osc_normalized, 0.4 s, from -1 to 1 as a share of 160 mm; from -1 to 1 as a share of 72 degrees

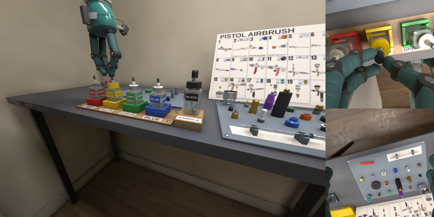R 352 -119 260, 0 0 -100, 0 100 0, 126, tips 0 -75 146, 12 74 147, -12 74 147. L 355 366 116, -1 0 -100, -1 -100 0, 3, tips 0 12 145, 12 -12 147, -12 -6 145. Base. Head 34 20. Camera 169 53 121, 77 53 -35, 56 -83 0

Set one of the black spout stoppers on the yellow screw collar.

[0.000, 0.000, 0.000, 0.000, 0.000, 0.000, -1.00, 0.000, 0.000, 0.000, 0.000, 0.000, 0.000, 0.000, 0.000, 0.000, -0.001, -0.001, -0.050, 0.000, 0.000, 0.000, 1.00, 0.000, 0.000, 0.000, 0.000, 0.000, 0.000, 0.000, 0.000, 0.000, 0.000, 0.000, 0.000, 0.000, 0.000]
